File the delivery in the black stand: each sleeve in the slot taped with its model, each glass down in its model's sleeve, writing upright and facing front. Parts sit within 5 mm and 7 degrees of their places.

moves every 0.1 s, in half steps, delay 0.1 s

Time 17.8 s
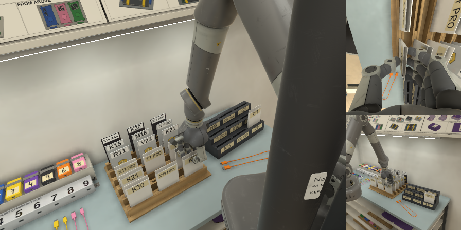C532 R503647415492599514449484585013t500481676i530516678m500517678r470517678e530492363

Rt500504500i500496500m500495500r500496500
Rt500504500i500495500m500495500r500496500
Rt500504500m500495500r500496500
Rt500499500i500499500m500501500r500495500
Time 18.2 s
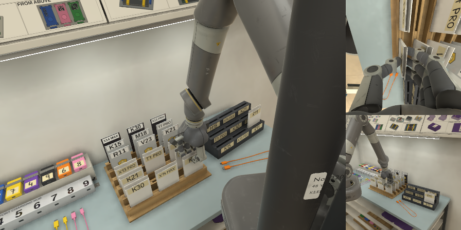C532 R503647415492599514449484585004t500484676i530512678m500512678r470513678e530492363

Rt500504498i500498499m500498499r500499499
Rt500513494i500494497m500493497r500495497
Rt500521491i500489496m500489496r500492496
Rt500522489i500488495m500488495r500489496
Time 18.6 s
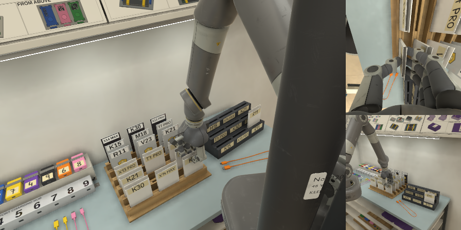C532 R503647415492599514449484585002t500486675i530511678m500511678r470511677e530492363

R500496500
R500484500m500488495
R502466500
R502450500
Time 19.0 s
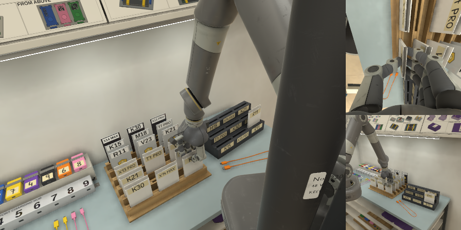C532 R503643415492599514449484585001t500486675i530510678m500511678r470511678e531490360

R504442500
R516446514
R535456530500498500500
R551466545
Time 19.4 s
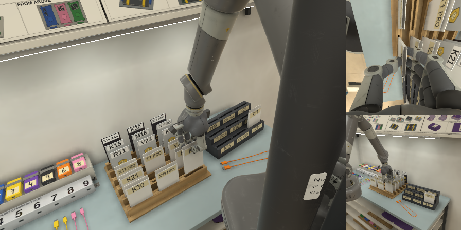C532 R505633417491599514449483584001t500486675i530510678m500511678r470511678e538485353

R564474554498496500500
R571480563
R576488570500496500500
R578496574500496498500
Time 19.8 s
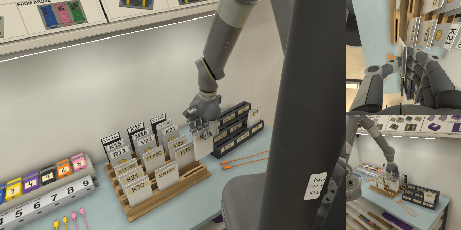C532 R520627429491599513447484583001t500486675i530510678m500511678r470511678e546485358

R576502572500496498500
R568508569
R561514564500498500500e512524548
R548518556500496500500
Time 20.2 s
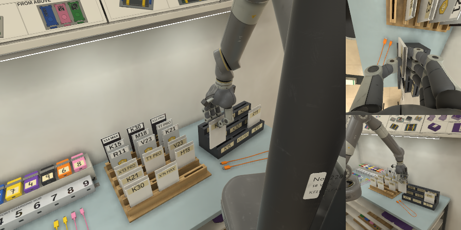C532 R538629447491599512444485581001t500486675i530510678m500511678r470511678e550490369

R531518544
R515510524
R503502506
hold
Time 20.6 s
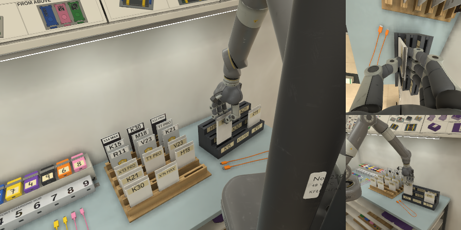C532 R542631453491599512443485581001t500486675i530510678m500511678r470511678e551493374

R500500498502500500500
hold
hold
R498508502
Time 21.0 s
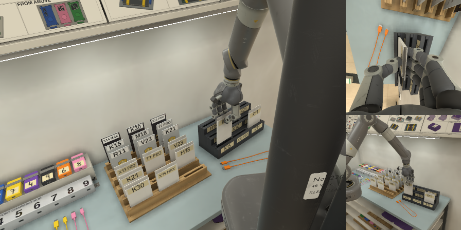C532 R542631453490599513443484580001t500486675i530510678m500511678r470511678e551493374

R498520502500502500500
R500530502
R500536500
R500544500
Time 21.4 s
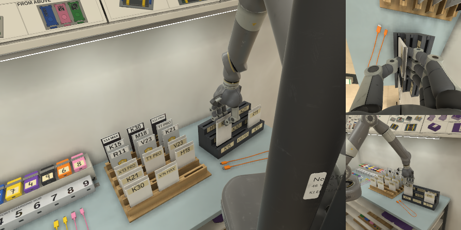C532 R542637453491599513444484581001t500486675i530510678m500511678r470511678e551496378

R500546500
R500538500
R500524498500500500500
R500510498
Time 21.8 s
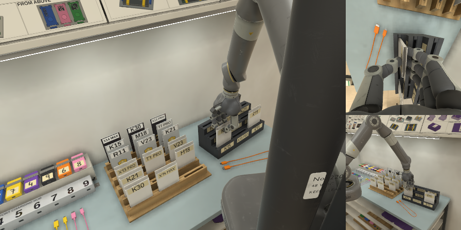C532 R542645453491599513444484581001t500486675i530510678m500511678r470511678e551500383

hold
hold
Rt500515493i500491496m500491496r500492496
Rt500505498i500497499m500497499r500497499
Rt500499500i500501500m500501500r500501500
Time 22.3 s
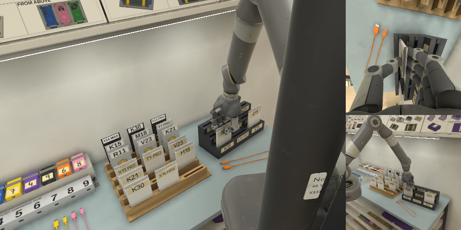C532 R542646453491599513444484581002t500485675i530510678m500511678r470511678e551500383

Rt500498500i500502500m500502500r500502500
Rt500497500i500503500m500503500r500503500
Ri500503500m500503500r500503500
hold
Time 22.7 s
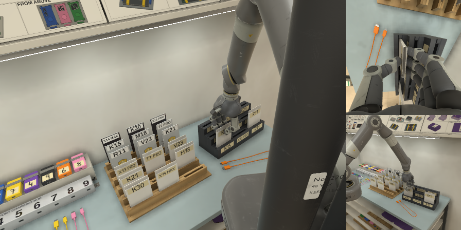C532 R542646453491599513444484581008t500482676i530514678m500514678r470514678e551500383

Ri500503500m500503500r500502500
R500498500r500502500
R500484500t500499500i500502500
R500466500
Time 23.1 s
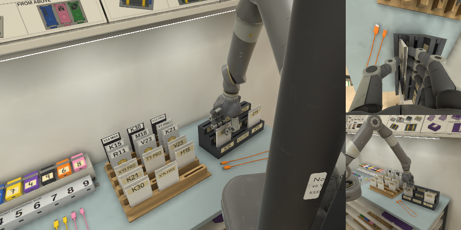C532 R542645453491599513444484581012t500482676i530516678m500516678r470516678e551499382

R500450500
R496442500
R477446491
R456456481500502500500
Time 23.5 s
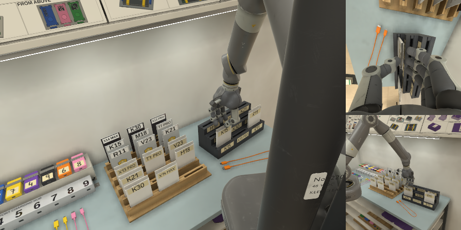C532 R540633452490599513444484581012t500481676i530517678m500517678r470517678e550494375

R429468471
R410478465502502500500
R402490462
R400498460502502502500
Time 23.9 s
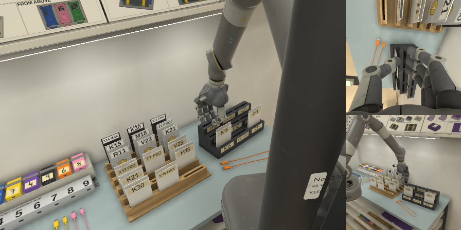C532 R521628445490598515445483582012t500481676i530517678m500517678r470517678e543490366

R400502462502502502500
R400506460502502502500
R400512460502502502500e448506480
R400514462502502502500
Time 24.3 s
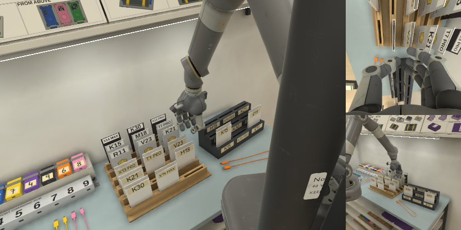C532 R496630435489598516447480583012t500481676i530517678m500517678r470517678e533490362

R400514462502502502500
R402514462502502502500
R400516462502504502500
R404518464
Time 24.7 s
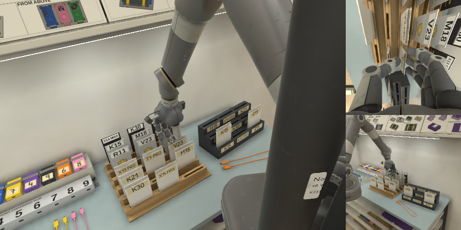C532 R476633428489598518449479584012t500481676i530517678m500517678r470517678e521494358

R421518472502502500500
R442514481
R469506490502500502500
hold
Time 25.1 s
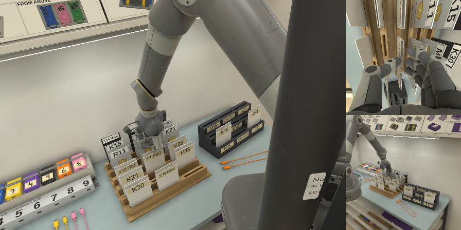C532 R463636423489598519450478584012t500481676i530517678m500517678r470517678e512498355

R502500500
hold
R500504500
R502526500
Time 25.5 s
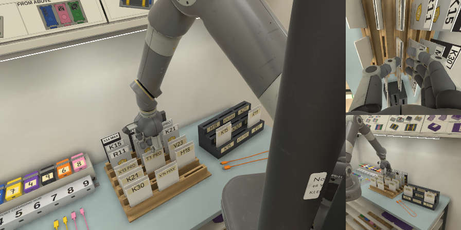C532 R463637423488597519450478584012t500481676i530517678m500517678r470517678e512498355

R502548500
R500552500
R500542500
R500522498
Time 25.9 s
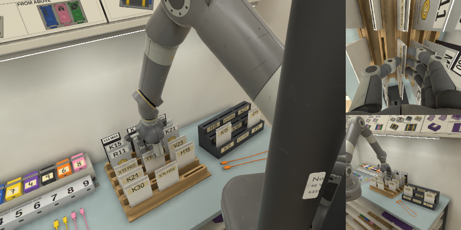C532 R463647423489598519450478584012t500481676i530517678m500517678r470517678e508503360

hold
hold
hold
Rt500504500i500496500m500496500r500496500
Ri500495500m500495500r500495500
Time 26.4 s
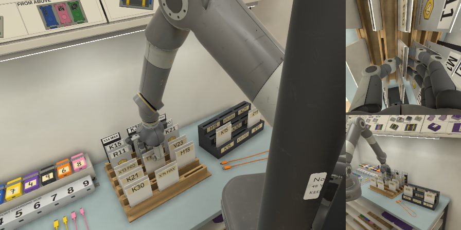C532 R463647423488597519450478584011t500482676i530516678m500516678r470516678e508503360

Rt500504500i500495500m500495500
Rt500504500i500495500m500495500r500495500
Rt500499500i500495500m500494500r500495500
Rt500503499i500498499m500498499r500498499
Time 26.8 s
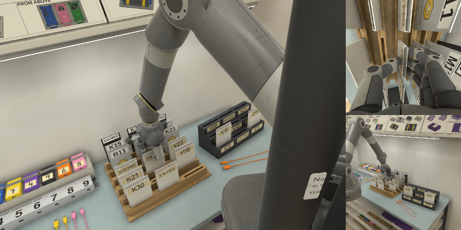C532 R463647423488597519450478584004t500484676i530511679m500511679r470511679e508503360

Rt500513494i500495497m500494497r500495497
Rt500522490i500492496m500491495r500492496
R500498500t500523489i500489496m500489495r500490496
R500484500i500489495
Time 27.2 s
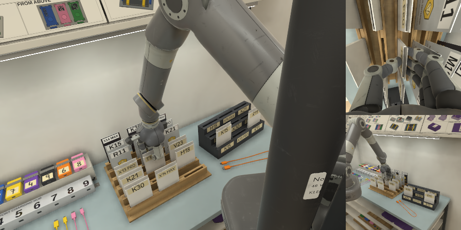C532 R463647423488598519450478584001t500486675i530511678m500511678r470511678e508503360

R502466500m500488495r500489496
R502450500
R500438500
R496420498
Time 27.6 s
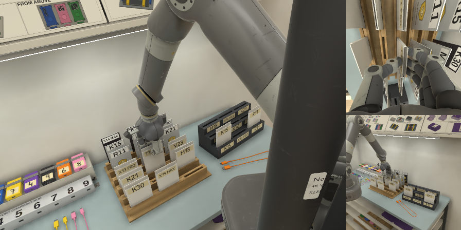C532 R463637423488597519450477584001t500486675i530510678m500510678r470511678e512498356

R497404494500498500500
R506398497
R520400502
R537412513498498498500
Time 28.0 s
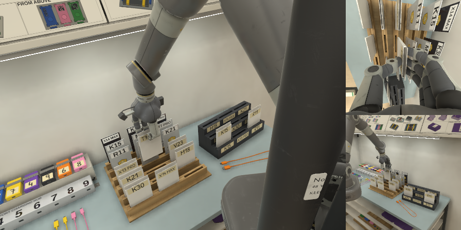C532 R464615422487597519449477583001t500486675i530510677m500510678r470511678e523489347

R556428523
R577448534498498498500
R592466539496498498500
R595486544496498498500e529494508
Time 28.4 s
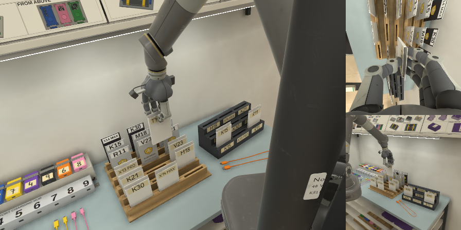C532 R480602429488598518448479583001t500486675i530510677m500510678r470511678e534484346

R595502548498498498500e520498515
R595514548498498498500e517502522
R597522548498498498500e512506530
R595530548498498498500
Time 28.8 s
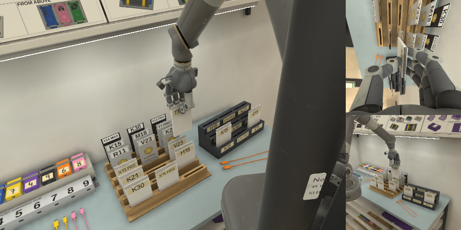C532 R504606441489598516446481582001t500486675i530510677m500510678r470511678e538484350

R591534547498498498500
R587538547498498498500
R587542549498498498500
R584544553
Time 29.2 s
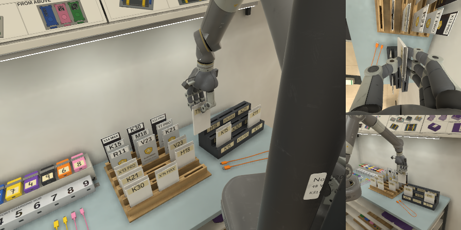C532 R521613450490599514444483581001t500486675i530510677m500510678r470511678e541488361

R578546554500498500500
R558538549502498500500
R537528541
R517514522
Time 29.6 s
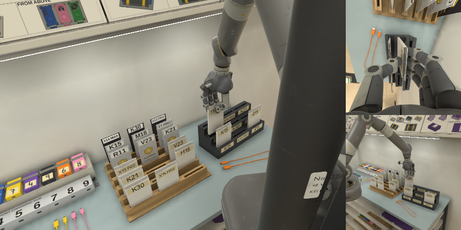C532 R535622462490599514443483580001t500486675i530510677m500510678r470511678e543494373

R505502507502500500500
R500498500
hold
R498502500
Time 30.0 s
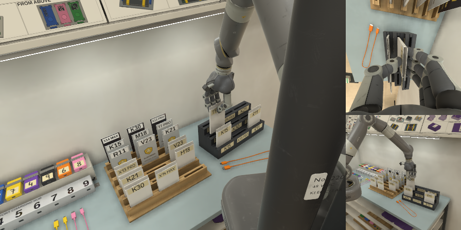C532 R535622462490598515443482580001t500486675i530510677m500510678r470511678e544494374

R498510500502500500500
R498520500
R498530500
R500536502
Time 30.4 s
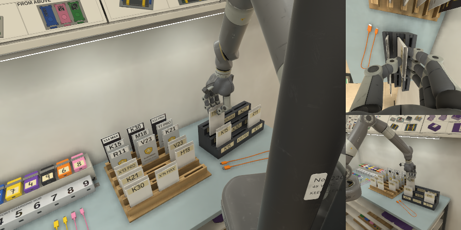C532 R535628462490598515443482580001t500486675i530510677m500510678r470511678e543496375

R500542500
R500546498
R500538500
R502524500
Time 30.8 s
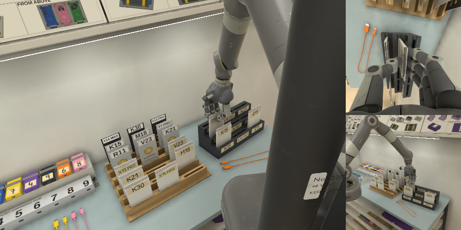C532 R535637462490598515443482580001t500486675i530510677m500510678r470511678e543499380

R500510500
R500502498
Ri500490497r500488495
hold
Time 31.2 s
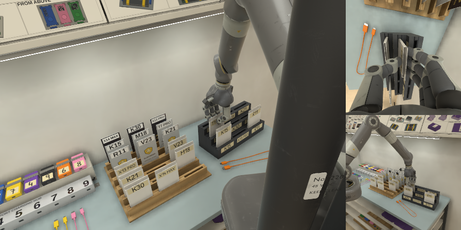C532 R535637462490598515443481580001t500486675i530510678m500510678r470511678e543500381

R500500500t500516493i500493497m500491496r500491496
Rt500505498i500497499m500497499r500497499
Rt500499500i500500499m500501500r500501500
Rt500498500i500502499m500502500r500503500
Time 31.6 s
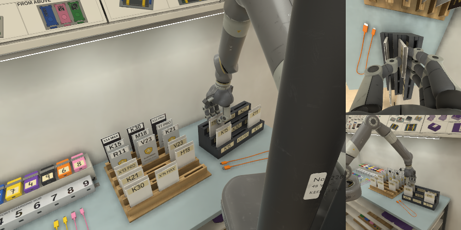C532 R535637462490598515443481580004t500485676i530511678m500511678r470511678e543500381

Rt500497500i500503500m500503500r500504500
Ri500503500m500503500
hold
Ri500503500m500503500r500502500
R500498500r500502500
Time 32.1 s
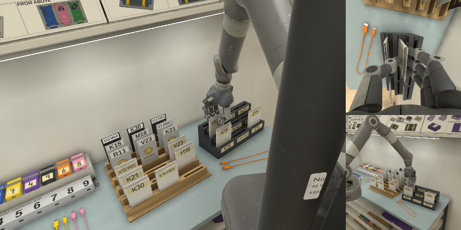C532 R535637462490598515443481580010t500482676i530515678m500515678r470515678e543500381

R500484500t500499500e493494489
R500466500
R500450500
R498442498500502500500
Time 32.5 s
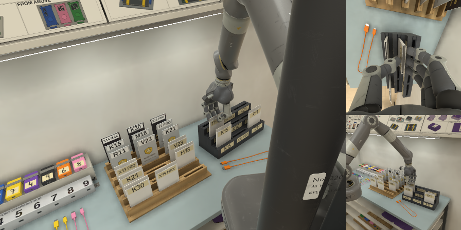C532 R535629462490598516443481580012t500481676i530517678m500517678r470517678e543497377

R486452486
R469466472
R453482456498502500500
R440496444498504500500
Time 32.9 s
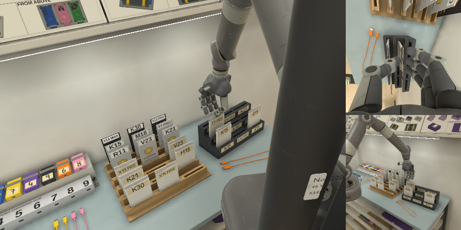C532 R529622456489598515445481581012t500481676i530517678m500517678r470517678e541492369

R431510437498504498500
R426520432498504500500
R424528430500504500500
R426532432500504500500
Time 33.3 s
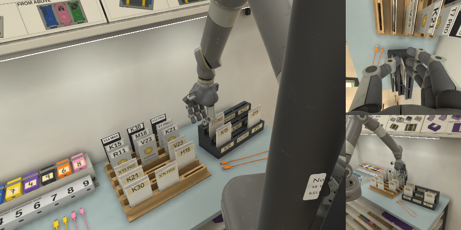C532 R510627439491598515447482583013t500481676i530517678m500517678r470517678e535490361

R429534437498504500500
R436536444
R447530453498502500500
R462524465
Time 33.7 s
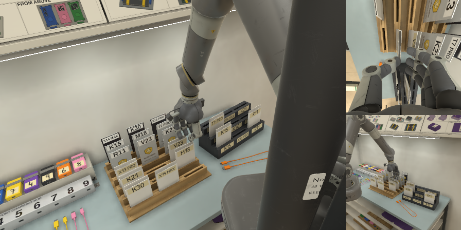C532 R497635428492599515449483584013t500481676i530517678m500517678r470517678e527491358

R480514481
hold
hold
hold
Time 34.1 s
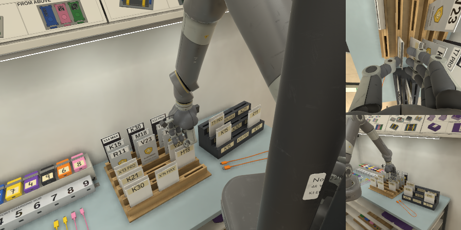C532 R496636427491599514449483584013t500481676i530517678m500517678r470517678e525492358

hold
R498524500e484512512
R500548500
R500554500
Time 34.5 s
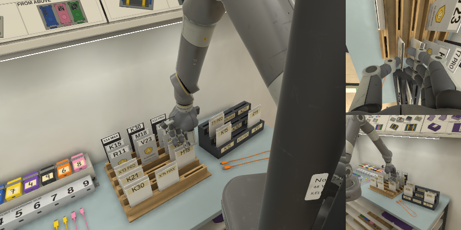C532 R495641426492599514449483585013t500481676i530517678m500517678r470517678e523494361

R500542500
R500522498
hold
hold
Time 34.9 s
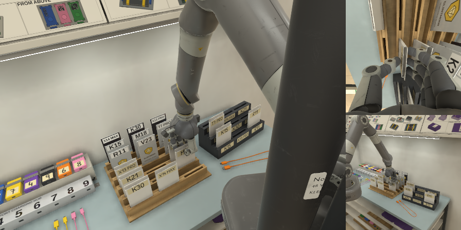C532 R495647426491599514449483584013t500481676i530517678m500517678r470517678e521497365

hold
Rt500505500i500496500m500494500r500495500
hold
Rt500505500i500496500m500494500r500495500
Rt500505500i500495500m500494500r500495500
